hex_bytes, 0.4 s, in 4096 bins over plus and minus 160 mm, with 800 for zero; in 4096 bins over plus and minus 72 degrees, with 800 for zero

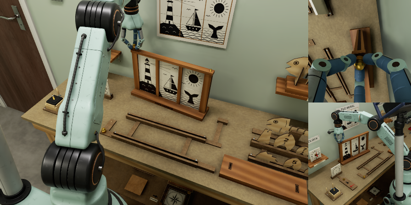R -98 491 940, 0 100 0, 93 0 37, 15, tips 0 -15 146, 14 7 146, -14 8 146. Base. Camera 754, -1 66 75, 100 1 0

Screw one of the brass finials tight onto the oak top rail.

8068027F78038009DEDE880076F8268A184183F77185C839800800800
